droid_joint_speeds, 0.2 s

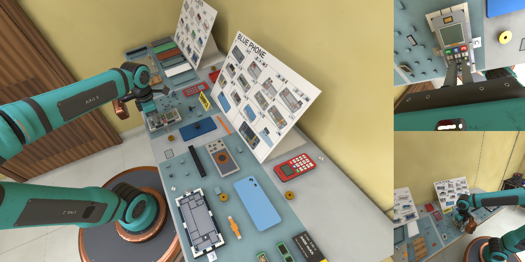R joints -63 -25 134 0 72 -140, 210 286 43, 0 -1 -100, 39 -92 0, 12. Camera 496 -282 646, -13 62 -77, 99 2 -15

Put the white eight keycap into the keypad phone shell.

[0.00, 0.00, 0.00, -0.01, 0.00, 0.00, 0.76]
